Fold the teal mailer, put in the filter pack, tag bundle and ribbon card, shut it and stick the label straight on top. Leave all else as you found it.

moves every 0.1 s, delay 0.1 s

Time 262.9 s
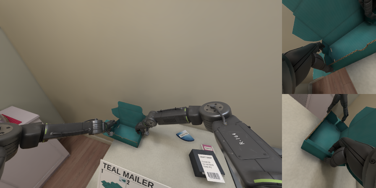C533 R498653355514599493412515545003t513529604i514550603m505538552r492536547l481535543e569569318 L446650356500600500483500402076t504479606i518390589m503390592r489389588l474395570e396567288

Rt501515495
hold
Rt502518493i501489496
R502506498500500501500t504529486i503480490m500499502
R503504498501500503500t505532483i505477488
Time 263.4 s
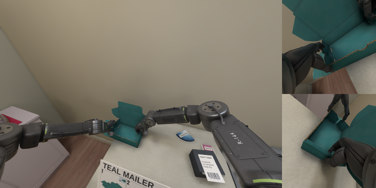C533 R498654355515599493412517545003t512528604i514549603m505538552r492536547l481535543e568568318 L446650356500600500483500402076t504479606i518390589m503390592r489389588l474395570e396567288

R503502498502500504500t505533482i504476487m500500501
R503501498503500506500i504476487
R504501498506501510500
R505501497508501516500
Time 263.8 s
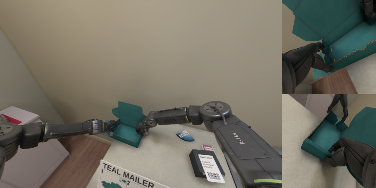C533 R498653354511599495412513545002t512529603i514549603m505539552r492536547l481535543e571568318 L446650356500600500483500402076t504479606i518390589m503390592r489389588l474395570e397567288

R506501496510500520500
R506501496510500520500
R504501497508500515500
R502502497504500508500
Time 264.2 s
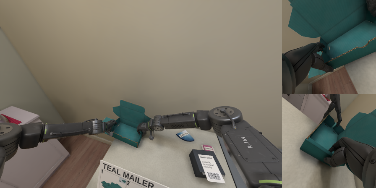C533 R499653354492600505412491546002t513529603i514548603m505539552r492536547l481535543e580573314 L446650356500600500483500402075t504478606i518390589m504390592r489389587l474395570e396567288

R501502498
hold
hold
hold
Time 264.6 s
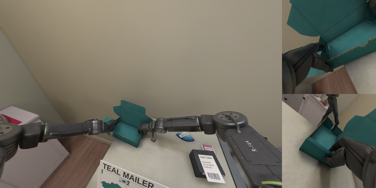C533 R499653354486599508412484545002t513529604i514548603m505540552r492536547l481535543e583575312 L446650356500600500483500402075t504478606i518390589m504390592r488389587l474395570e396567287

L500496497
L499491495m500501500r500500501l500499500
L499479495t500501500m500499499r499500500l500499499
Re499504500 L499470496500501500500t500502501r500500499l499499498e495479497
R498501499499501498500 L503471500500507500500t503503499r501500500l500499499
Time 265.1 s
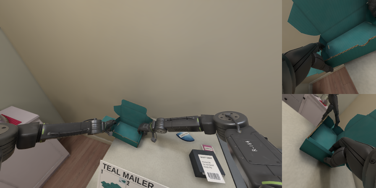C533 R499653354486599508412484545002t513529603i514548603m505539552r492536547l481535543e583575312 L446646355499600500483500402075t504478606i518390589m504390592r488389587l474395570e394563286

R497501500497501495500e487491508 L506480503499513500500t505508498m499499499
R495501501496501493500 L510489506499519500500t505515497
R496501501496501492500 L511494507499522500500t505523498e508494507
R497501500497501494500 L512495508500524500500t501526498e507502506
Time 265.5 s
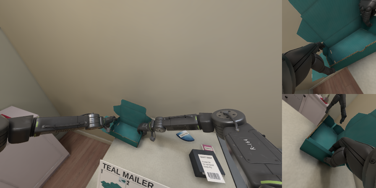C533 R498653354491599505412489546002t513529603i514548603m505539551r492536547l481535543e580573314 L448639356499600499471499404081t509486605i518390589m504389591r489388587l474394569e395558287

Re493497503 L513496508500524499500t500528493e507504506
R500500499t506532483e497501501 L513496508501525499500t501527487m500501500e509503508
Re498499501 L514496507501525499500t500518489e510507508
L513496507501524500500t502509493
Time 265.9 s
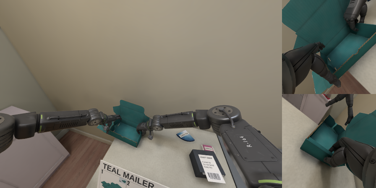C533 R498653354497600503412496547001t513530603i514548603m505539551r492536547l481535543e578571315 L452638358500600499445499416081t511520598i518390589m503389590r489389587l474394569e398558289

L514496507500524500500
L513496507500524500500
L513497507500525500500
L514498505500525500500
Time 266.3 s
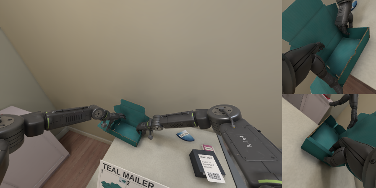C533 R498653354496600503412496547001t513530603i514548603m505539552r492536547l481535543e577570315 L456637361499600499424499435081t513529591i518390589m503390590r489389587l474394569e400563291

L515500503500525500500
L515502500500524500500
L515504498500524500500
L516505497500524501500
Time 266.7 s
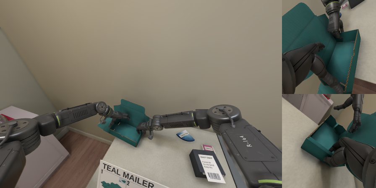C533 R498653354496600503412496547001t513530603i514548603m505539552r492536547l481535543e577570315 L461637363499600499408499460081t513529591i518390589m503390590r489389587l474394569e405570294

L516506497500524501500
L516505497500524501500e530508513
Rt505531483i505475485 L515505497500523501500e530506511
L510503498500516500500
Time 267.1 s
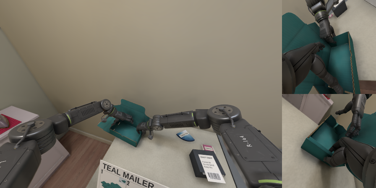C533 R498653354496600503412496547001t513530603i514548603m505539552r492536547l481535543e577570315 L466639363498600499401498488081t513529591i518390589m503390590r489389587l474394569e414574298

L505501498
hold
hold
hold
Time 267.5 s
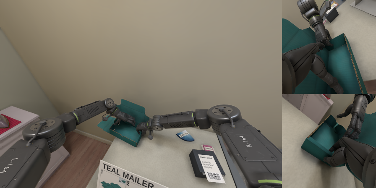C533 R498653354496600503412496547001t513530603i514548603m505539551r492536547l481535543e577570315 L469640362499600499400499502081t513529591i518390589m503390590r489389587l474394569e419575300

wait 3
L499499499
Lm500500501
Li500500501m500502502r500501501l500501501
Li500501502m500502502r500502502l501502502
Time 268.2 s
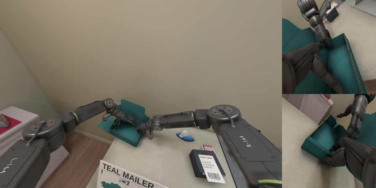C533 R498653354496600503412495547001t513530603i514548603m505539551r492536547l481535543e577570315 L468640362498600499400498501081t513529591i518390589m503390591r489389587l474394569e418575300

Li500502502r500503502
Li500503502m500502501l500501501
Lt500496504i498506505m500513505r500508504l500502502
Lt502490508i496512509m500549500r500535508l501514512
Lt502486510i496516511m501562482r501567488l505549514
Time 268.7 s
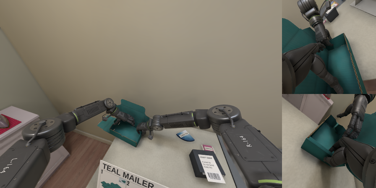C533 R498653354496600503412495547001t513530603i514548603m505539551r492536547l481535543e577570315 L468640362498600499400498501081t513527594i517395594m503401596r489397592l475398573e418575300

Lt501486508i497514508m502551465r502562469l507566491
Lm502524471r501535461l506551465
Lt498495502l502520467
Lm500502496r501502493l501503484
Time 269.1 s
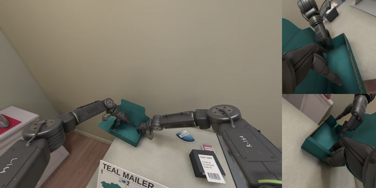C533 R498653354496600503412495547001t513530603i514548603m505539551r492536547l481535543e577570315 L468640362498600499400498501064t514513603i513410603m505462567r491465566l481465568e418575300

Lr501500498
R499500499499500499500 L501500500501503500500t500494501i500505501m500500499r500500498l501500498
R498498499498500496500 L501500502501507500500t500489501i500510501
R500497499497499495500 L504500502500509500500t500488503i500511503m500500499r500500498l500500498
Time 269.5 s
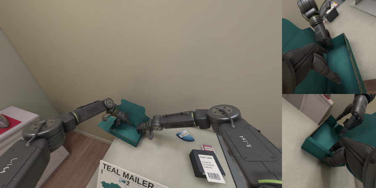C533 R498653354497600503412496547001t513530603i514548603m505539551r492536547l481535543e577570315 L468640362498600500400498502058t513509604i513413604m505463563r492467557l482468551e419575300

R505497498498496496500t505530484 L507499499500507501500t500498500i500502500l500500499
R511498496499491498500 L511499493500502501500t500496500i500505500
R517498495500488500500 L514498486501495501500t501481500i501520500m500500498r500500498l500500499
R520499494500485500500 L516499481501488500500t501467497i502533496m500500497r500500497l500500498
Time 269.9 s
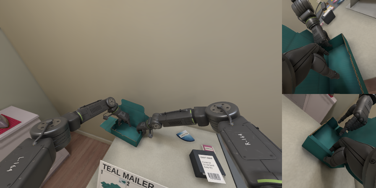C533 R499652354502600500410502543001t514530603i514548603m505539552r492536547l481535543e576567315 L470640363498600500401498510045t513500605i513422607m505463562r492467555l482467550e422576301

R522499494500483500500 L518499477500483500500t500505499i500491498m500500501r500500501l500500501
R522499494500481500500 L520499475500481499500t499507499i499491499m500500502r500500501e479490493
R523499494500480500500 L521499473500480499500t499516499i499484499e483484496
R522499494500480501500 L522499473500480499500t500511499i500491499r500500501e487482497
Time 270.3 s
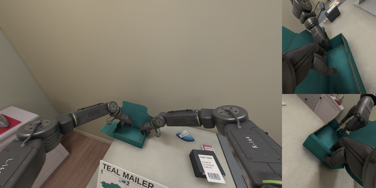C533 R507652353502600500403502526001t515530603i514548603m505539552r492536547l481535543e582571313 L476640356497600500400497494030t513489605i513430606m505463562r492467555l482467550e415574299

R522499494500480501500t501529485i505474485 L522499473500481500500i500492500
R520499495500481501500 L521499474500482500500t500505500
R517499495500482500500 L519499476500483499500
R514500495500484500500 L517499479500484499500
